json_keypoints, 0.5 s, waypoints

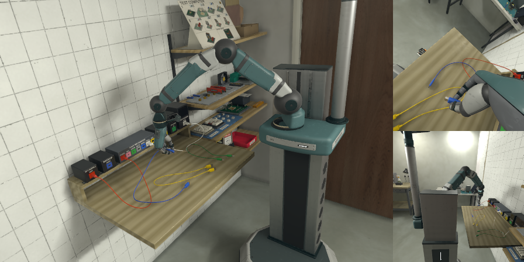R 368 -436 985, -57 0 -82, 82 -9 -56, 0, tips 15 36 125, 16 57 125, 7 44 68. Base. Camera 1175 437 1589, -69 -60 -40, -62 78 -11
{"arm": {"points": [435.6, -435.5, 1083.8, 359.5, -434.9, 990.5, 375.9, -436.7, 979.2], "thumb": [15.4, 36.2, 124.6], "index": [16.3, 56.8, 125.3], "middle": [6.5, 44.0, 68.0]}, "base": [0.0, 0.0, 0.000]}

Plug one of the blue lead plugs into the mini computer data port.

{"arm": {"points": [416.2, -455.3, 1091.2, 355.4, -439.6, 988.4, 371.5, -448.2, 979.6], "thumb": [15.9, 41.0, 123.0], "index": [16.8, 52.9, 124.0], "middle": [6.4, 43.8, 67.2]}, "base": [-0.3, 0.0, 0.000]}
